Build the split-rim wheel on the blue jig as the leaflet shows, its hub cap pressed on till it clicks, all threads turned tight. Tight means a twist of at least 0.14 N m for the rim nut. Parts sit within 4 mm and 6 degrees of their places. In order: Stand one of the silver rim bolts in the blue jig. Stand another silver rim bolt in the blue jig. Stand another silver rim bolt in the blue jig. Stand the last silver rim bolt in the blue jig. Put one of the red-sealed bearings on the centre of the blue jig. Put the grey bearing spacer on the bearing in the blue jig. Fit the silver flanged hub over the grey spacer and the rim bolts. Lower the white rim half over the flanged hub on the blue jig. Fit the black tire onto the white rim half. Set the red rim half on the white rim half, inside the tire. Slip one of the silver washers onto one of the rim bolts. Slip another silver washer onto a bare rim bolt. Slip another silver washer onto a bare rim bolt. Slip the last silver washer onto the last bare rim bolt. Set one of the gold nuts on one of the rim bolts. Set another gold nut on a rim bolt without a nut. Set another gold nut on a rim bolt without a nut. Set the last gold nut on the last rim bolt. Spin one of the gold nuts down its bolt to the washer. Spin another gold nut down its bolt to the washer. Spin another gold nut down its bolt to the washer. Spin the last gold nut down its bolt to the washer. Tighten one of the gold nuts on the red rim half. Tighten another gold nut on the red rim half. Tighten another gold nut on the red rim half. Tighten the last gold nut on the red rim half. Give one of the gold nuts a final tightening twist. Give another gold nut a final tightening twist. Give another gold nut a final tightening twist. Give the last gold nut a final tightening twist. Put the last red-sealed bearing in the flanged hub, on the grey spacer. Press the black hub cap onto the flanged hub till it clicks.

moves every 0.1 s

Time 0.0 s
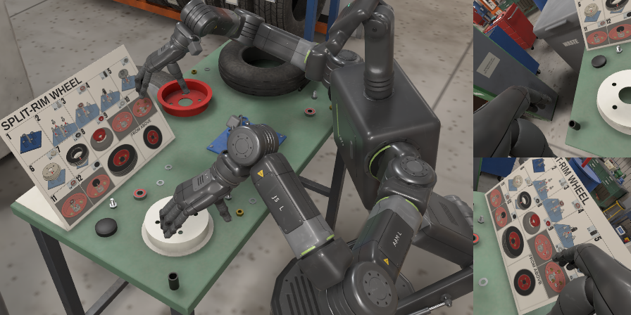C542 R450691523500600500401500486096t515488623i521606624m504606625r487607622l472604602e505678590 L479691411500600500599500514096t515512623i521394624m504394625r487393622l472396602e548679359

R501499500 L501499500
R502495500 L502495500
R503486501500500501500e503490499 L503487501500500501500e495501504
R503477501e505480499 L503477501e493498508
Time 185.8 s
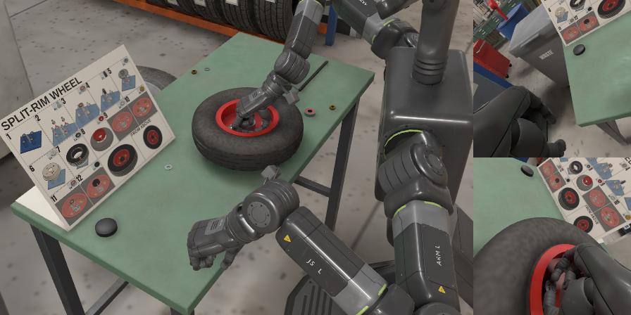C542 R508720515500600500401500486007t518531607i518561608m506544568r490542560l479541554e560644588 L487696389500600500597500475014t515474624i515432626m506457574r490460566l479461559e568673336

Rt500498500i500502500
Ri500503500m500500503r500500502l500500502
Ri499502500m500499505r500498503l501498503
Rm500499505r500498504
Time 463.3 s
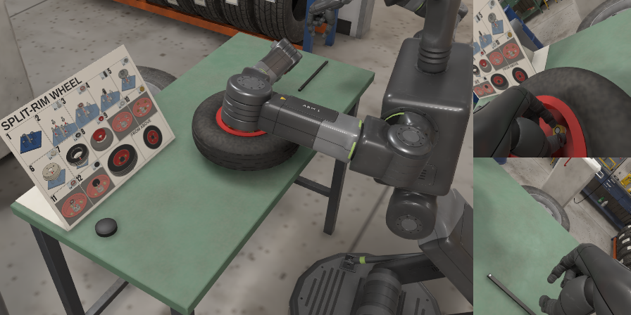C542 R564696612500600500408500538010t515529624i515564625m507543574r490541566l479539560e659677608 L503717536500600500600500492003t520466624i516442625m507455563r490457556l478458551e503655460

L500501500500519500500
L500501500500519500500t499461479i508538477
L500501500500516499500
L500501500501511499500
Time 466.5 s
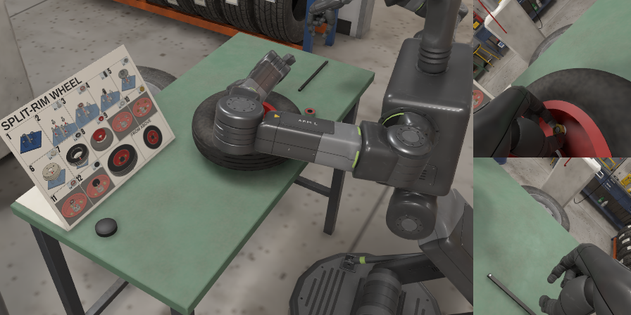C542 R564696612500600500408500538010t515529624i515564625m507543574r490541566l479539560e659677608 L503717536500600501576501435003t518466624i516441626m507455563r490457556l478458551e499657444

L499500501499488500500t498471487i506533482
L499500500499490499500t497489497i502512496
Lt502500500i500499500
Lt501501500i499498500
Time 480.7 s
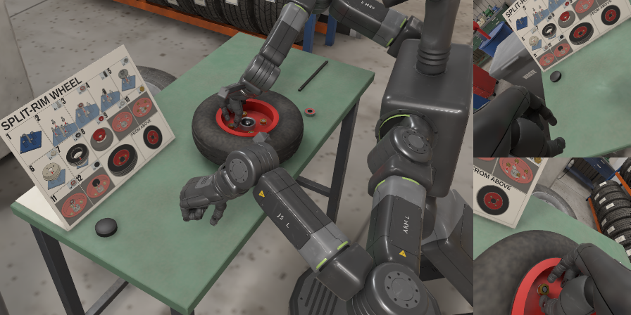C542 R495714523501600500439500580010t515529624i515565625m507543574r490541566l479539560e551639565 L482696418500600501592500462009t515471625i516435626m506457574r490460566l478461559e556672353

hold
hold
R501500501 L501499501
R501500502 L502499502
hold
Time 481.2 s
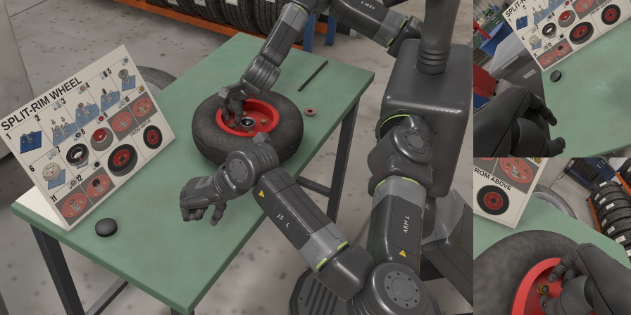C542 R495714523501600500439500579010t515529624i515565625m507543574r490541566l479539560e551639565 L482696418500600500592500462009t515471625i516435626m506457574r490460566l478461559e556672353

hold
hold
R501502502500499501500
R501506503499497501500
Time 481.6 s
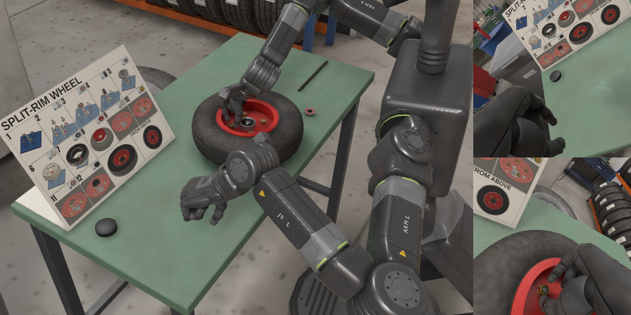C542 R495714523500600500439500579010t515529624i515565625m507543574r490541566l479539560e551639566 L483696418500600500592500462009t515471625i516435626m506457574r490460566l478461559e556672353

R501508503
R501507501
R501505500
hold
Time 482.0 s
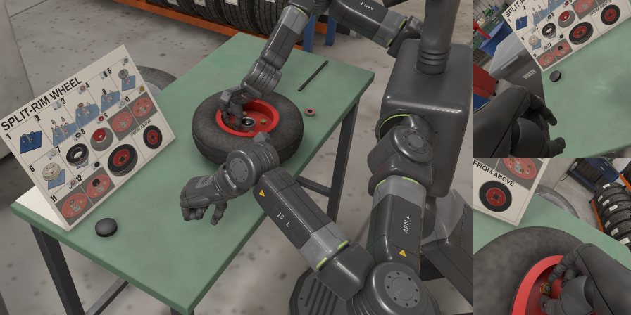C542 R495717524500600500437500578010t515529624i515565625m507543574r490541566l479539560e551641567 L483696418500600500592500462009t515471625i516435626m506457574r490460566l478461559e556672353

hold
Rt500502500i500498500
Rt500504500i500496500
Rt500504500i500496500
Rt500504500i500495500
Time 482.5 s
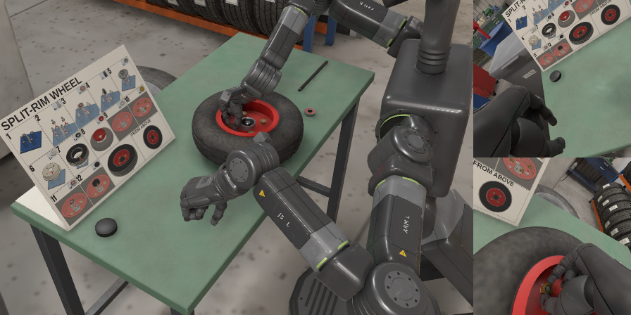C542 R495717524500600500437500578006t515531624i515562625m507543574r490541566l479539560e551641567 L483696418500600500592500462009t515471625i516435626m506457574r490460566l478461559e556672353

Rt500499500i501495500
Rt500501500i500498500
Rt502516495i503485494m500500498r500500499l500500499
Rt504532487i506471486m500500497r500500497l501500497
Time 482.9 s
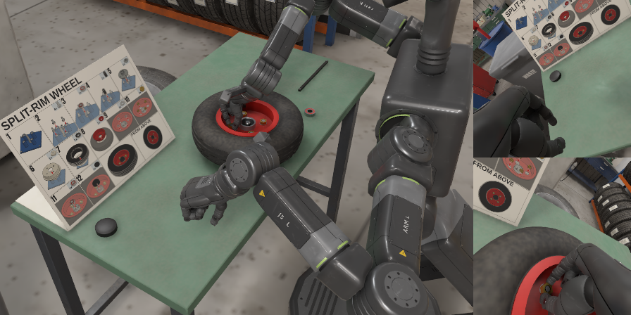C542 R495717524500600500437500578004t515533624i516559625m507543573r490541565l479539559e551641567 L483696418500600500592500462009t515471625i516435626m506457574r490460566l478461559e556672353

Rt505540479i508463478m500500497
Rm500500497r500500497l501501497
Rt505539479i508463478m500500497r500500497l501500497
Rm500500497l500500498
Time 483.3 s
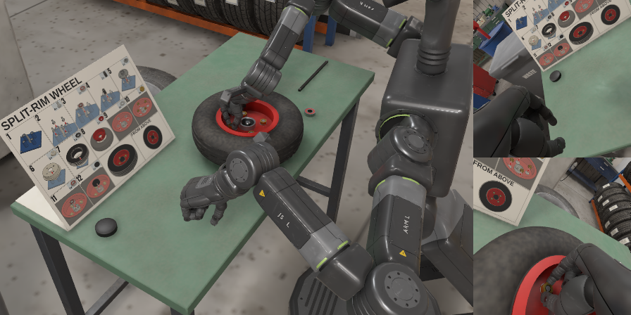C542 R495717524500600500437500578002t515534624i516559625m507544569r490540561l479539555e551641567 L483696418500600500592500462009t515471625i516435626m506457574r490460566l478461559e556672353

Rm500500497r500500497l500500498
hold
R501499501500503500500m500500497r500501497l500501498
R501499501500510500500
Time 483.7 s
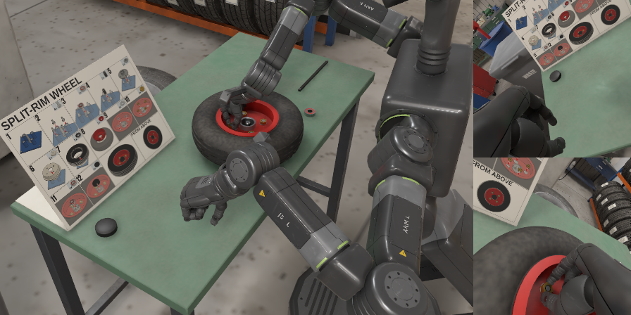C542 R495717524500600500440500580002t515534624i516559625m507544566r490541558l479540553e551641566 L483696418500600500592500462009t515471625i516435626m506457574r490460566l478461559e556672353

R501499501500516500500m500500497l500501498
R501499501500518500500
R502499501500518500500t508538480m500501498r500501499l500501499
R502499501500518500500
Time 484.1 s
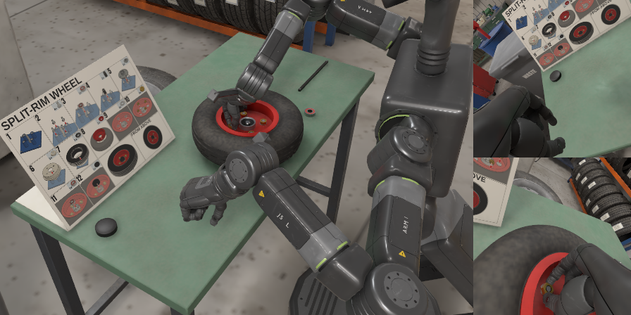C542 R495717523499600500462500592002t511535623i517559625m507544563r490542557l478541551e549642561 L482697418500600500592500462009t515471625i516435626m506457574r490460566l478461559e556672353

R503499501500519499500
R503499501500518499500t511538480r499501499e493513490
R503499501500516500500e494516495
R504499501500511500500t514538480
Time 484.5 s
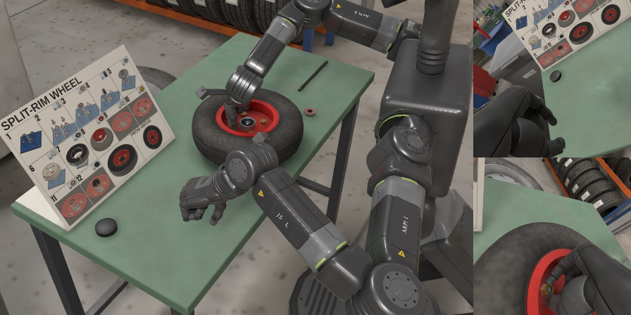C542 R494717523499600500485500599001t508535623i517558625m507545563r490543556l478541551e546647558 L482696418500600500592500462009t515471625i516435626m506457574r490460566l478461559e556671353

R504499501500507499500e496510496 L502498501
R504499501500506499500t517538479e497510498
R504499501500507500500e497507496
R504499500500507500500e498507497
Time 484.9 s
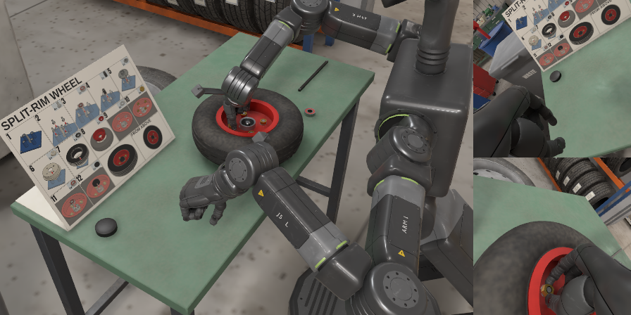C542 R495717524499600501494499600001t508535623i518558625m507545563r490543556l478541551e545650557 L482696418500600500592500462009t515471625i516435626m506457574r490460566l478461559e556671353

R504499500500506499500t518539479i506465479e498507497
R503499500499506499500e498508498
R504499500500506499500
R504499500500506500500t519539478e498507497
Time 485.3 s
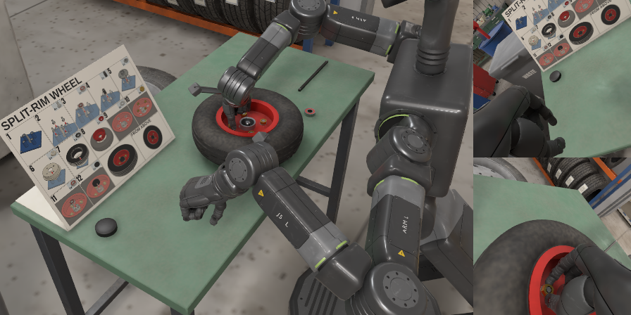C542 R495717524500600501502499600002t508535623i518558625m507545563r489543556l478541551e544653556 L482696418500600500592500462009t515471625i516435626m506457574r490460566l478461559e556672353

R504499500500506500500e497509496
R502499501500498500500e500498499
Rt520540478i507465479
hold
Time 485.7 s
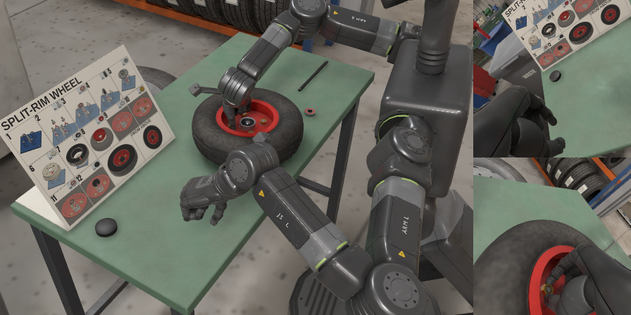C542 R495717524499600501501499600002t509534623i517558625m507545563r489543556l478541551e544653556 L483697418500600500592500462009t515471625i516435626m506457574r490460566l478461559e556672353

hold
Rt519540477i508465480
hold
Ri508466481
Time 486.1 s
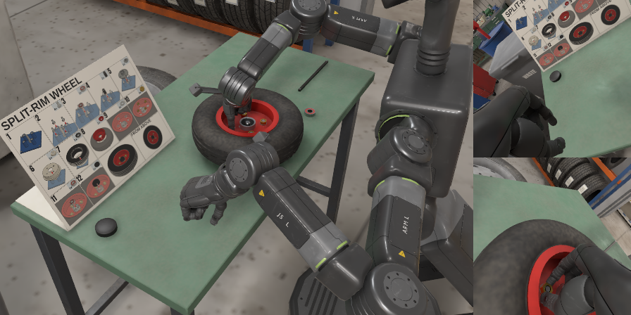C542 R495717524500600501501499600003t516533624i516558625m507545563r489543556l478541551e544653556 L483696418500600500592500462009t515471625i516435626m506457574r490460566l478461559e556672353

R500499501
hold
Rt511540478
R500499501499504500500e498507498
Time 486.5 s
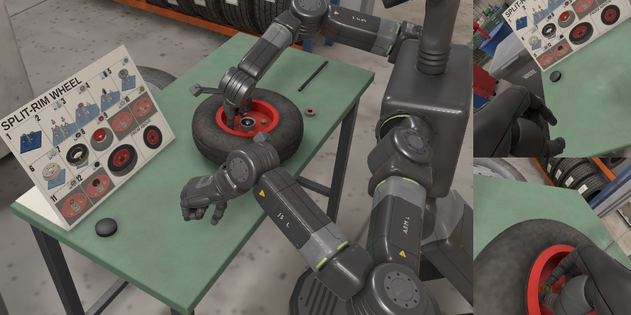C542 R495717523500600501501499600003t519533624i516559625m507545563r489543556l478541551e544653556 L483696418500600500592500462009t515471625i516435626m506457574r490460567l478461559e556672353

R501499501499509500500e497514498
R501500501499508500500
hold
hold
R500500501500501500500t506526489i504478490
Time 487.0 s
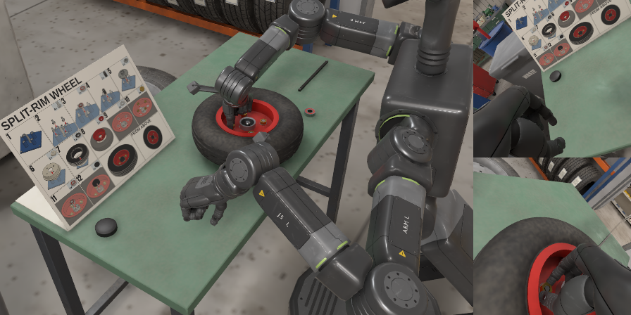C542 R495717523500600500509500600003t519533624i516559625m507545563r489543556l478541551e544656556 L483696418500600500592500462009t515471625i515435626m506457574r490460567l478461559e556672353

Rt501505499i500496499
Rt500499500i499501500
R500500501t501499500i498501500
Rt501499500i499502500
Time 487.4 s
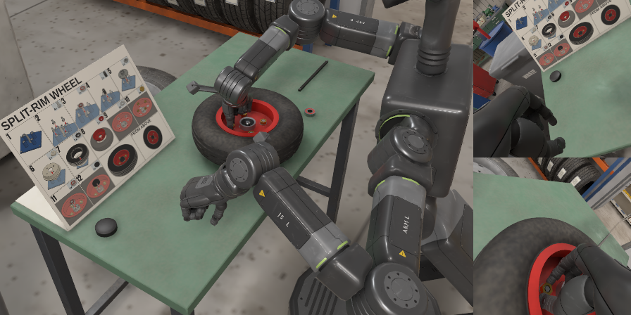C542 R495717524500600500510500600007t518531625i516560625m507545563r489543556l478541551e544656556 L483696418500600500592500462009t515471625i515435626m506457574r490460567l478461559e556672353

Rt501498500i499503500
Rt500496500i499505500m500499503r500499502l500499501
Rt498497499i499506500m500500504r500499504l500499503
Rt497498499i499506500m500498506r501497505l501497504
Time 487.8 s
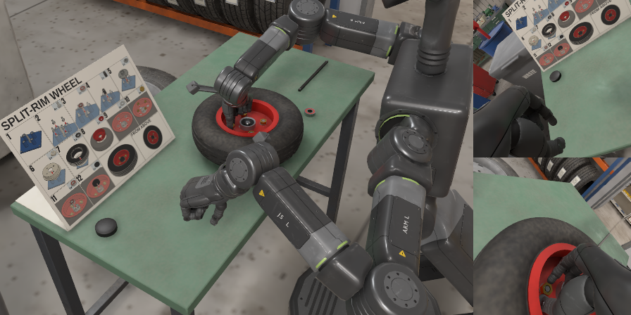C542 R495717523500600500510500599011t518528624i515564625m507544565r490542558l478541552e544656556 L483696418500600500592500462009t515471625i515435626m506457574r490460567l478461559e556672353

Rt497500500m499500506r500499506l501499505
Rt499501500i500504500r500500504
Rm499501504r500500504l500500503
Ri500503500m500500504r500500503l500500503
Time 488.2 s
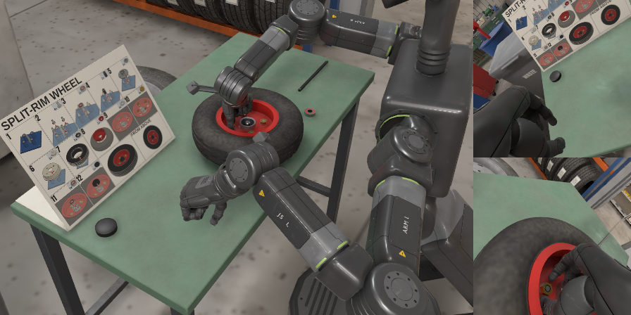C542 R495717523500600500510500599013t515528624i515568625m506544571r490541563l479539557e544656556 L483696418500600500592500462009t515471625i515435626m506457574r490460567l478461559e556672353

Rt500501500i500498500
Rr500500501
R501499501i500497501
R505489501500498500500i500497500
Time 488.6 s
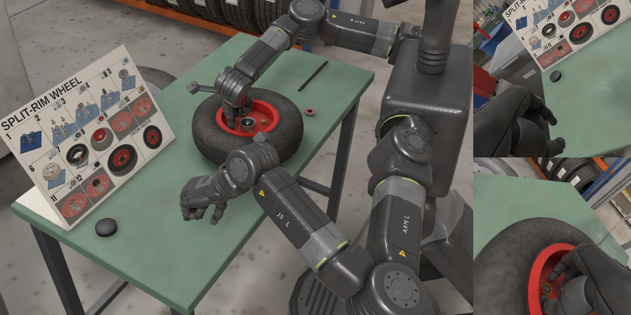C542 R495717524500600500510500600011t515529624i515567625m506543574r490540566l478539560e544656556 L482696418500600500592500462009t515471625i516435626m506457574r490460567l478461559e556672353

R509478502500495500500t500507499i501494499m500500499l500500499
R516478504500490501500t501519495i502483495m500500497r500500497l501500497
R524486506500485500500t500498500i500501500m500500501r500499500l501500500e513475521
R529492507500481500500i499506502m500500502r500500501e516469521 Le500499500
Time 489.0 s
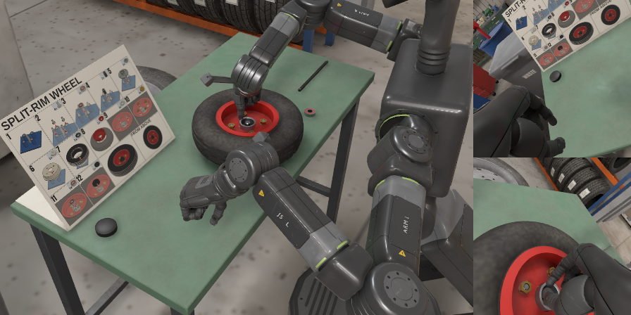C542 R501710525500600500496500600000t516539622i516556623m506543573r490540564l479539558e547649562 L482696418500600500592500462009t515471625i515435626m506457574r490460567l478461559e556671353

R530494508500481500500t499489503l500500502e518466518
R530496507500481500500e519469517
R529496507500481499500e519475518
R522506506499486499500e511492514
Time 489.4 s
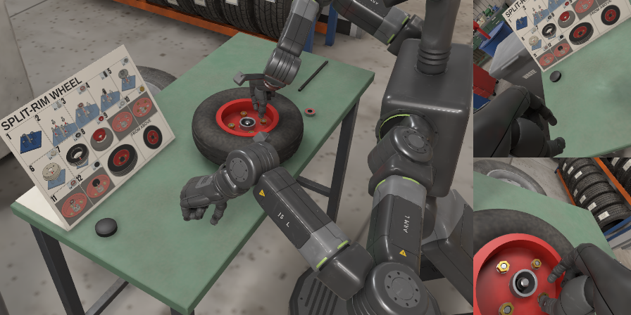C542 R515709528500600500466500594011t515528625i515565626m506543575r490540566l479539560e555636570 L483696418500600501592500462009t515471625i515435626m506457574r490460567l478461559e556671353

R515517504499491499500
R508516502
R503507501500499500500
hold
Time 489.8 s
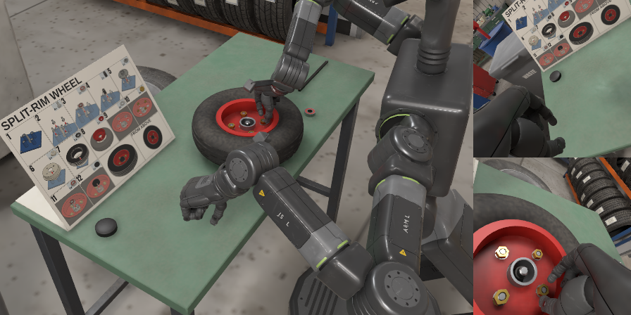C542 R517714528500600499461500592011t515528625i515565626m506543575r490540566l479539560e556638573 L482696418500600500592500462009t515471625i515435626m506457574r490460567l478461559e556671353

R501499501
hold
hold
hold
R500500501
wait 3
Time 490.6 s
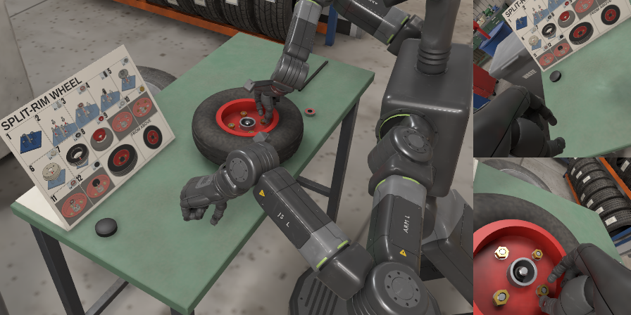C542 R517714529500600499461500592011t515528625i515565626m506543575r490540566l479539560e556638573 L483696418500600500592500462009t515471625i515435626m506457574r490460567l478461559e556671353

R501503501501498500500
R501506501501497500500
R501508501
R500507501
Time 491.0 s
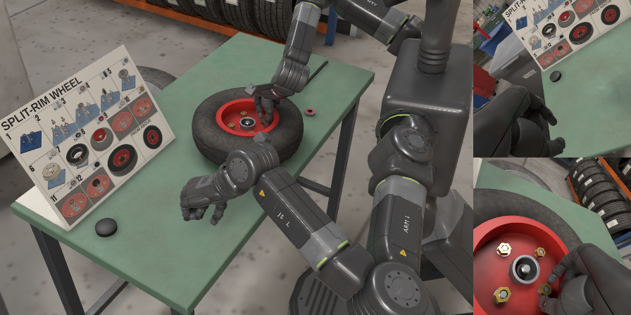C542 R517717529500600500458500591011t515528625i515565626m506543575r490540566l479539560e555639573 L483696418500600500592500462009t515471625i515435626m506457574r490460567l478461559e556671353

hold
hold
R501500501t500505500i500497500
Rt500507500i500495500
Rt500507500i500494500
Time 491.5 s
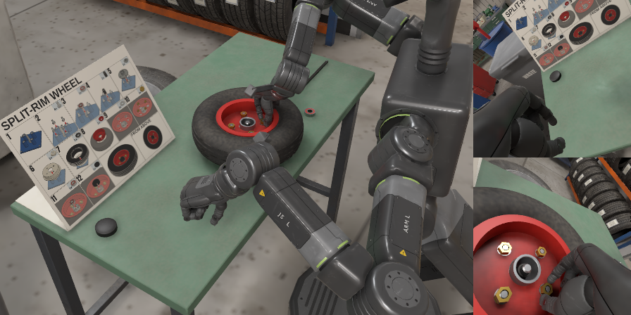C542 R517717529500600500459500591007t515531625i515563626m506543575r490540566l479539560e555640573 L483696418500600500592500462009t515471625i516435626m506457574r490460567l478461559e556671353

Rt500501500i500494500
Rt501509497i501492497m500500499
Rt502525490i504478490m500500497r500500498l500500498
Rt505539481i507466481r500500497
Rt506542477i508463478m500500497r500500497l501500497
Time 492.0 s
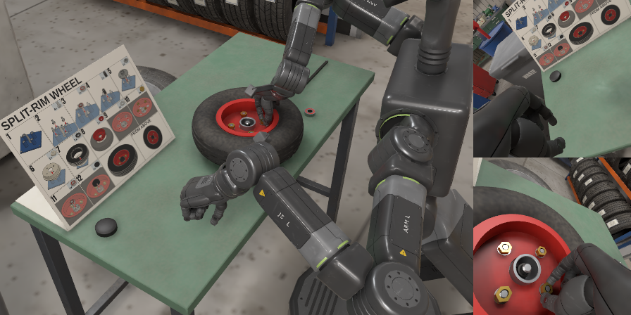C542 R517717529500600500459500591003t515534624i516559625m506544572r490540564l479539558e555640573 L483696418500600500592500462009t515471625i516435626m506457574r490460567l478461559e556671353

Rt506541478m500500497r500500497
Rm500500497r500500497l501501497
Rm500500497r500500497
Rm500500497r500500497l500500498
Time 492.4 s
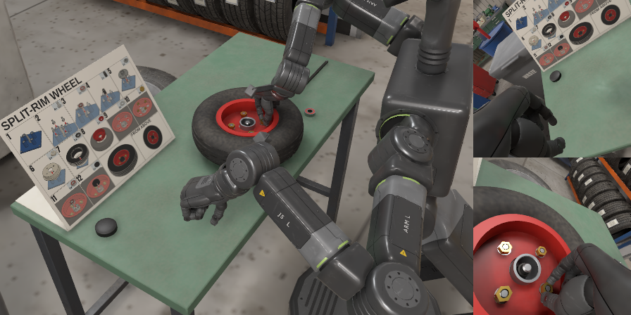C542 R517717529500600500459500591002t515534624i516559625m507544569r490540561l479540555e555640573 L483696418500600500592500462009t515471625i515435626m506457574r490460567l478461559e556671353

Rm500500497r500501497l500500498
hold
R500500501500503500500m500500497r500501498l500501498
R500500501500510500500
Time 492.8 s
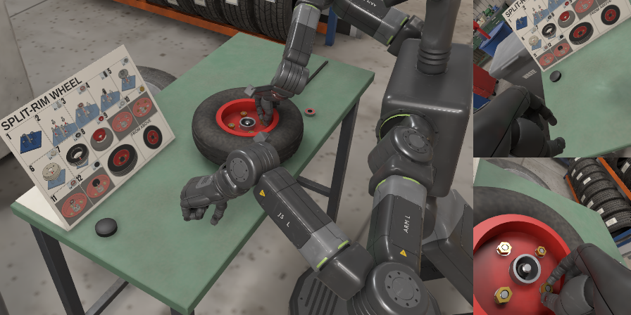C542 R517717529500600501460499592002t515534624i516559625m507544566r490541558l479540553e555640573 L483696418500600500592500462009t515471625i515435626m506457574r490460567l478461559e556671353

R500500501500516500500
R501500501500518500500m500501498r499501499l500501499
R501500501500517500500
R502500501500517500500
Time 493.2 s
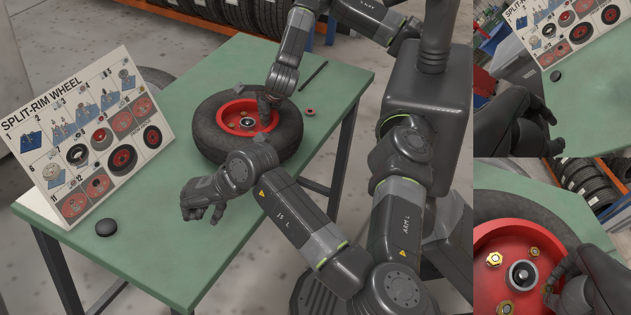C542 R517717529500600501486499599002t510535624i517559625m507545563r490542557l478542551e552642569 L482696418500600500592500462009t515471625i515435626m506457574r490460567l478461559e556671353

R502500501500518499500t511540478r500501499
R502499501500518499500
R503499501500517500500e496500491
R503499501499517500500t516540478i507464479e498492489
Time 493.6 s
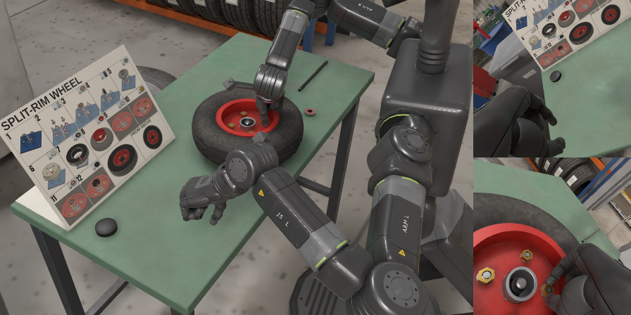C542 R517717529500600501511499599001t507535623i517558625m507545563r490543556l478542551e550643566 L482696418500600500592500462009t515471625i516435626m506457574r490460567l478461559e556671353

R503499500499517500500
R504499500500518499500
R504499500500518499500t520540478
R504499499499518499500e497501493
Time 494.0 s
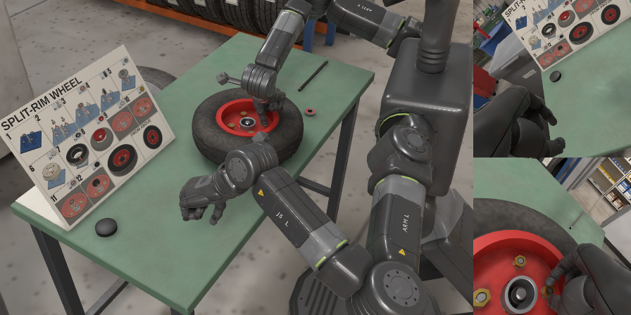C542 R517718529500600501536499593000t504535623i518556624m507545563r490543556l478542551e549642564 L482697418500600500592500462009t515471625i515435626m506457574r490460567l478461559e556671353

R504499498499515500500t523541477i506467480e498500495
R504499498499510500500e498502497
R504499498499507499500t526541477e498505499
R504499498499506499500e498505499
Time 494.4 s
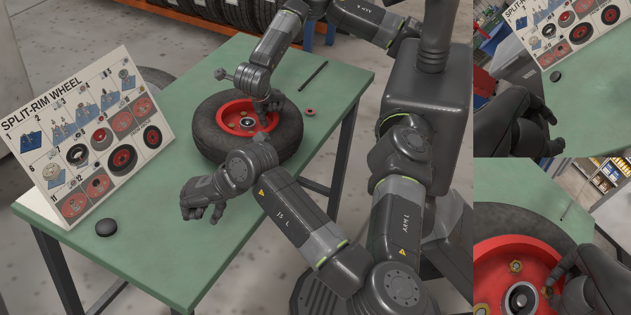C542 R517718529500600501548499588000t503536623i518556624m507545563r490543556l478542551e549643563 L482696418500600500592500462009t515471625i516435626m506457574r490460567l478461559e556671353

R504499498500506499500e498504498
R504499498500506500500e498502497
R504499497499509500500e499501498
R504499497499513500500
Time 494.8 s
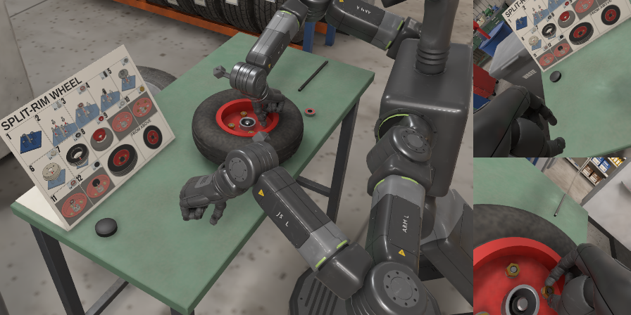C542 R517718529500600501558499581000t504535623i518556624m507545563r490543556l478542551e549644563 L482696418500600500592500462009t515471625i516435626m506457574r490460567l478461559e556672353

R503499498499513500500
hold
hold
R502499500500500500500
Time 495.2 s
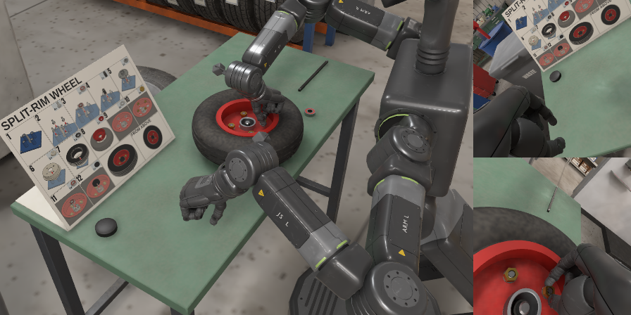C542 R517718529500600501565499576000t503536623i518556624m507545563r490543556l478542551e548644563 L482696418500600500592500462009t515471625i515435626m506457574r490460567l478461559e556672353

hold
hold
hold
hold
hold
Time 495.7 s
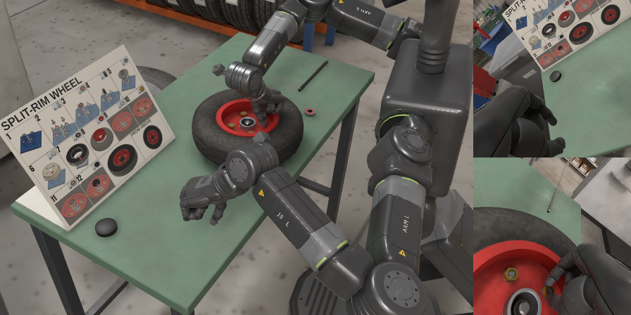C542 R517718529501600502565498576000t503536623i518556624m507545563r490543556l478542551e548644562 L482696418500600500592500462009t515471625i515435626m506457574r490460567l478461559e556671353

R503498498498493501500
R504498497498486501500t519533486i503474486
R504498497498489501500t508512497i501491496
R504498497499495500500t499500500i500500499
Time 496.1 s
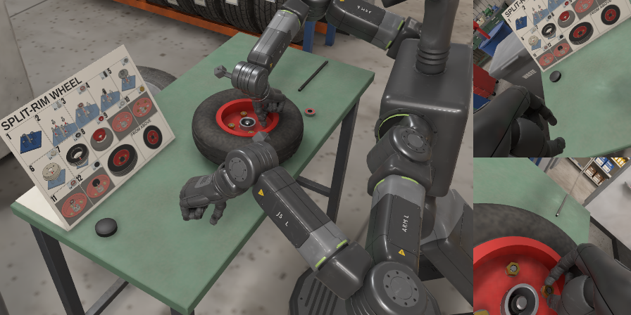C542 R517717529499600500554500584001t505535623i519557625m507545563r490543556l478542551e549643563 L482696418500600500592500462009t515471625i516435626m506457574r490460567l478461559e556671353

Rt498499500i499500500
Rt498498500i499500500
Rt499498499i499501499
R504499498499500500500t502494500i499504500m500500502r500499501l500499501
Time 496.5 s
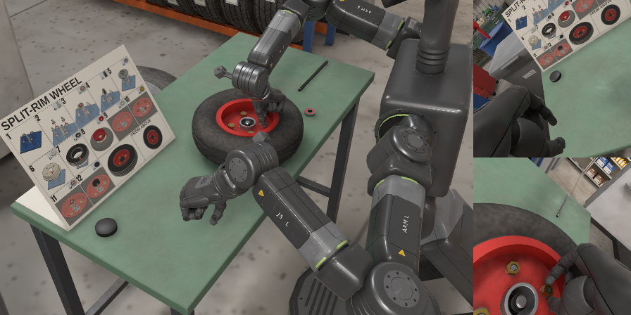C542 R517717529499600500554500584005t503532623i518560625m507545563r490543556l478542551e549643563 L482696418500600500592500462009t515471625i515435626m506457574r490460567l478461559e556672353

Rt507495501i499507500m500499506r500499502l500500503
Rt509497501i498508500m500498507r500498506l500499503
Rt508500501i498508500m500499507r500499504l501498506
Ri495509500m499500505
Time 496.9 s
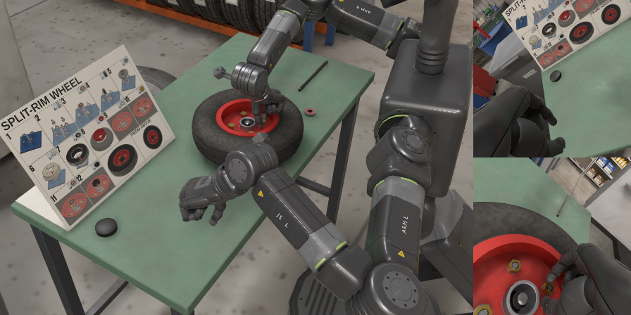C542 R516717528499600500553500585010t512529624i518563625m507543571r490541561l479539556e549643563 L482697418500600500592500462009t515471625i515435626m506457574r490460567l478461559e556672353

Rt503500500i494509500m499501504r500498503l500500503
R506499501t502500500i494509501r500498503l500500502
Ri494510501m500500501r500499503
hold
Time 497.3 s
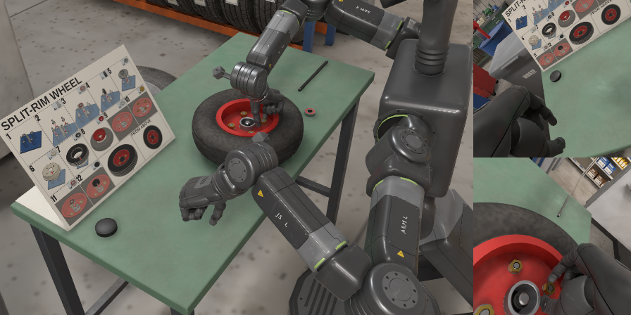C542 R516717528500600500553500585010t515529624i515565625m506544574r490539564l478539559e549643563 L482697418500600500592500462009t515471625i515435626m506457574r490460567l478461559e556672353

Ri495510500r500501501
R507497501r500501501
R506493502499499500500r500501501
R506491502499495500500i495511500
R505493503500490501500
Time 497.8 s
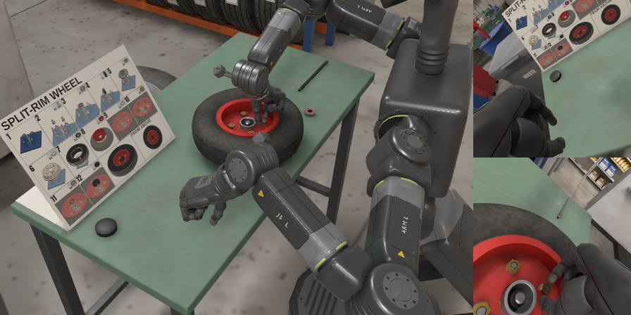C542 R517715528500600499550500587010t515529624i515565625m506543574r490540566l478539559e549642563 L482696418500600500592500462009t515471625i515435626m506457574r490460567l478461559e556672353

R503497503500485501500
R502498503500482501500i495512501
R502499503500482500500i495512501
R502499503500481500500i496510501
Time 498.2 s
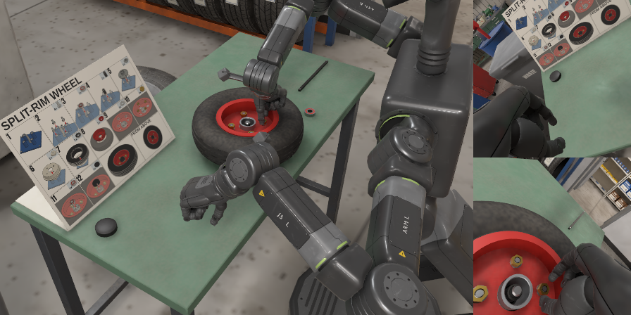C542 R517715528500600500529500596012t515529624i514568626m506544574r490540566l478539559e551640564 L483696418500600500592500462009t515471625i515435626m506457574r490460567l478461559e556671353

R502499503500481501500
R502498502500481501500
R501498501500481500500i497504499
R501498501500481500500
